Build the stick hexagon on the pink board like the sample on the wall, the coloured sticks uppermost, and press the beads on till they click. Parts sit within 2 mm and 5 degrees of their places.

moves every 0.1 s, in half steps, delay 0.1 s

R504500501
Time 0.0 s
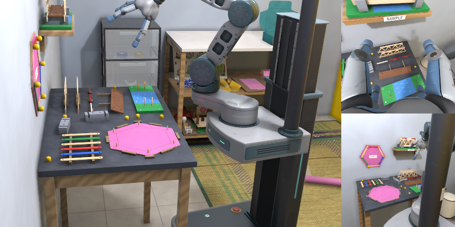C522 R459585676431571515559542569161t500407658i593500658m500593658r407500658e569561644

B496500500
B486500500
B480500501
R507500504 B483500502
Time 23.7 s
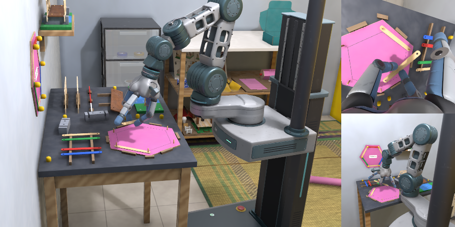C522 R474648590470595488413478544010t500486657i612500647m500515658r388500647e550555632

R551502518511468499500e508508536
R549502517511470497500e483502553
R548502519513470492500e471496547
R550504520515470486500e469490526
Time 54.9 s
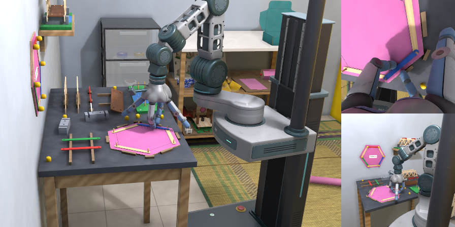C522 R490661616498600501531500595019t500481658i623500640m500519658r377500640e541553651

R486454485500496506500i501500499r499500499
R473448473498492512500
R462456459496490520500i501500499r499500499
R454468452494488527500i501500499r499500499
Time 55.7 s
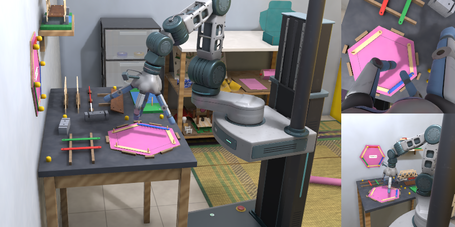C522 R474647601472596493515512598019t500481658i624500638m500519658r376500638e543554651

R424502428499480510500
R426502429500478506500
R423502430503478503500
R425504433505480497500
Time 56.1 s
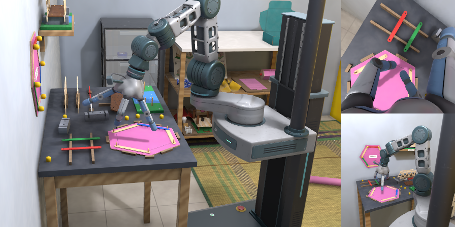C522 R458647586468594489500512599019t500481658i624500638m500519658r376500638e532554638

R433504439509484486500
R444506451511488478500
R454508459512490474500
R459510464512492474500
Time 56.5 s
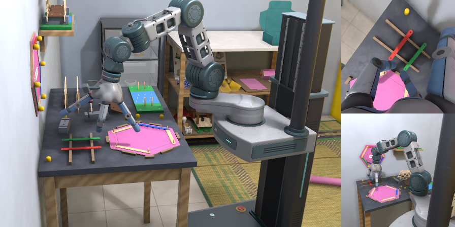C522 R444648574481598492490506599019t500481658i624500638m500519658r376500638e516560622

R462514467512492476500
R466518468508492480500
R471524472506494487500
R477530480502496492500
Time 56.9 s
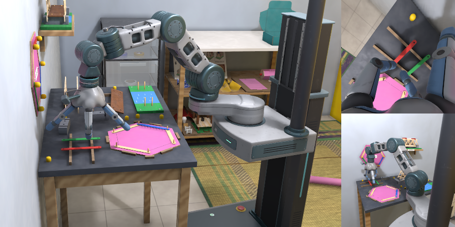C522 R437651568498600499485501599019t500481658i624500638m500519658r376500638e501570609

R485528487501498498500
R494520494
R501510498
R503504499
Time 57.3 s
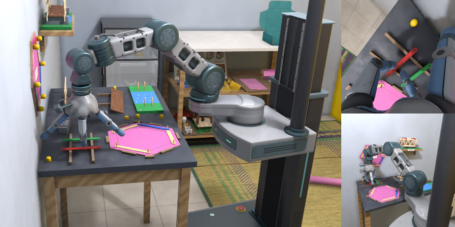C522 R433656565500600500483500599019t500481658i624500638m500519658r376500638e495576604

hold
hold
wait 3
R503504503500498500500
R503510503500496500500
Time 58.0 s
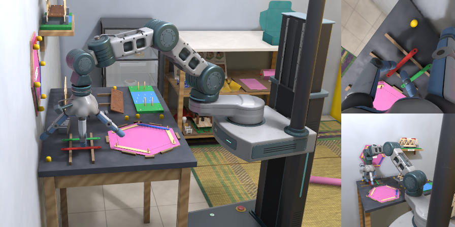C522 R433656565500600500483500599019t500481658i624500638m500519658r376500638e495576604

R503518503500496500500e486522498
R501524503500496500500
R501524504
R503520503
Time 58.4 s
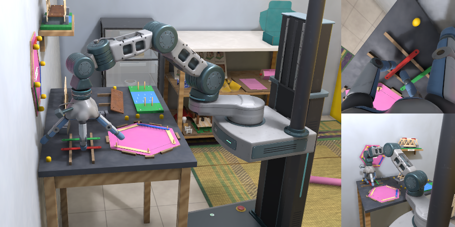C522 R433660565500600500480500598019t500481658i624500638m500519658r376500638e494578604

R504514501
hold
R502504501
hold
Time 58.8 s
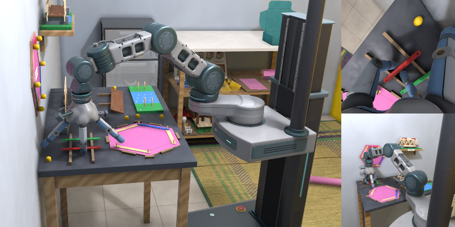C522 R433663565500600500480500598019t500481658i624500638m500519658r376500638e494579604

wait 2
Rt500505500m500494499
hold
R504500501t500505500
Rt500503499i499500501m500495498r501500501
Rt500502498i497500503r503500503
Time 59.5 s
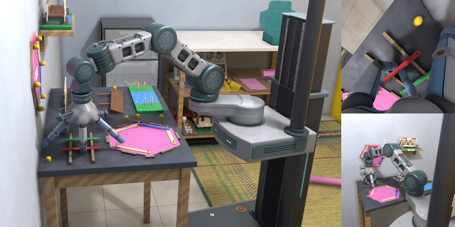C522 R433663565500600500480500598011t500485658i624500638m500515658r376500638e494579604

Rt500503498i495500504m500494497r505500504
Ri495500504m500494498r505500504
Ri496500503r504500503
R503498503i494500505m500495498r506500505
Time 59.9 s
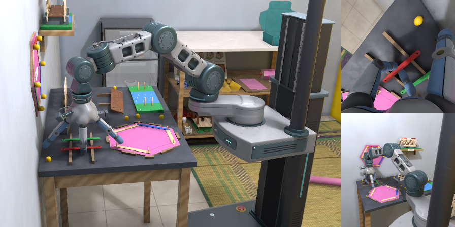C522 R433663565500600500480500598010t500485657i620500642m500514657r380500642e494579604

R505486504i494500505r506500505
R508474507500498500500
R511470512499492502500i499500501r502500501
R516474515499484504500i501500499r499500499
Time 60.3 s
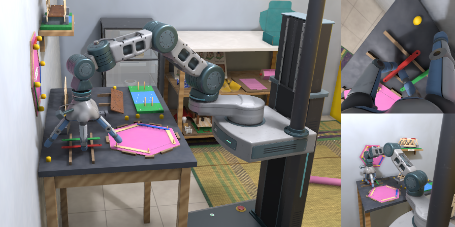C522 R434660566500600500480500598010t500485657i614500647m500514658r386500647e495577605

R517480518498478506500
R518486516498476508500i503500498r502500501
R519490519497472510500
R521492519496470511500
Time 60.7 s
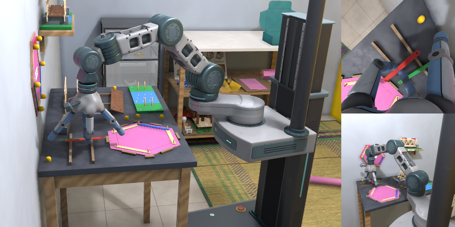C522 R436655569496600499466500594010t500485657i615500646m500514658r386500647e499572609

R521494519498468512500
R519496519498466512500
R519498519500466515500
R519498519500466515500
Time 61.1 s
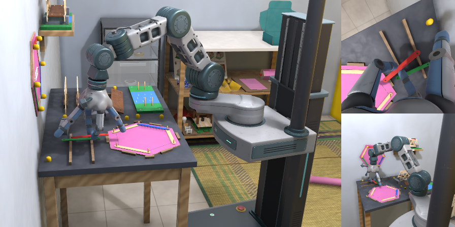C522 R440654572488599495446498584010t500485657i616500645m500514658r389500648e506567616

R520498517501466511500
R517498518503466509500
R517500518506466508500
R518500516506464506500
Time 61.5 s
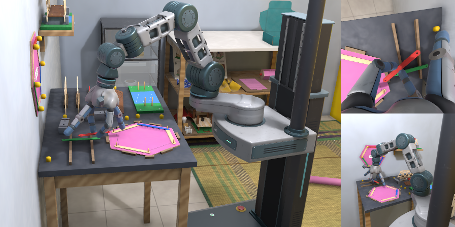C522 R443653576481598492427491568010t500485657i616500645m500514658r389500648e512563622

R516502517508466502500
R516500517506468500500
R516500515507468498500
R516502515509470497500
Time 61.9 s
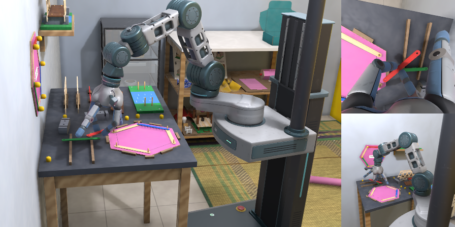C522 R446653579480598492413486547010t500485657i616500645m500514658r389500648e514561625

R514502515510472495500
R513502512509472492500
R512502514507474492500
R512504514507474492500
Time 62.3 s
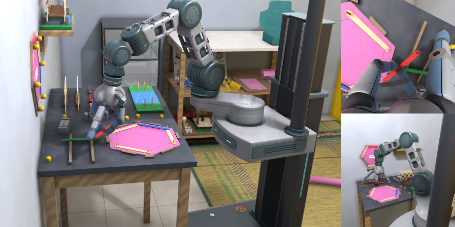C522 R449653582485599494404487526010t500485657i616500645m500514658r389500648e514561626

R512504514507476492500
R511504512507476492500
R511504512505478491500
R513504512504478493500
